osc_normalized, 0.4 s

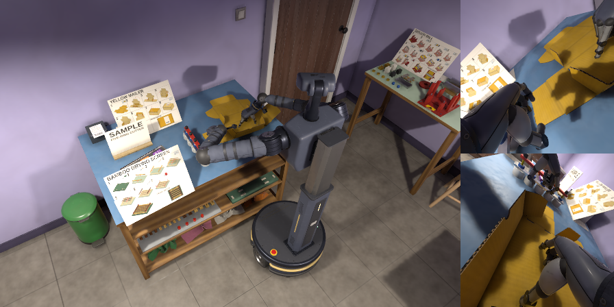R 591 -2 832, 1 1 -100, 26 97 1, 74, tips 15 -15 122, 16 104 124, 6 44 74, -10 40 66, -21 39 60. L 548 274 878, 12 -2 -99, -99 10 -12, 32, tips 16 -14 108, 16 -80 109, 6 -43 74, -10 -40 66, -22 -39 59. Base. Camera -803 984 2397, 58 -35 -74, -52 -85 0

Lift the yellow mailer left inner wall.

[0.000, 0.000, 0.000, 0.000, 0.000, 0.000, -0.22, 0.000, 0.000, 0.000, 0.000, 0.000, 0.000, 0.000, 0.000, 0.000, 0.000, 0.000, 0.000, 0.000, 0.000, 0.000, 0.085, 0.154, -0.041, 0.221, -0.120, 0.331, 0.33, 0.000, 0.000, 0.000, 0.000, 0.000, 0.000, 0.000, 0.000, 0.000, 0.000, 0.000, 0.000, 0.000, 0.000, 0.000, 0.000, 0.000, 0.000]
